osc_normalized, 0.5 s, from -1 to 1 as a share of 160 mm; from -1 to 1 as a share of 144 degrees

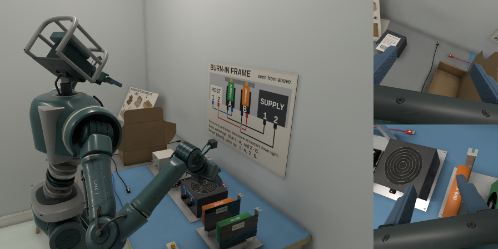R 370 -424 201, 65 23 -73, 34 -94 0, 60. L 365 394 429, 86 2 -51, 3 -100 1, 110. Base. Camera -177 -1036 669, 56 77 -31, 81 -59 0

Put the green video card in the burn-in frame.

[-0.008, -0.515, -0.161, -0.003, 0.019, -0.133, -0.09, 0.000, 0.000, 0.000, 0.000, 0.000, 0.000, -1.00, 0.000, 0.000, 0.000]
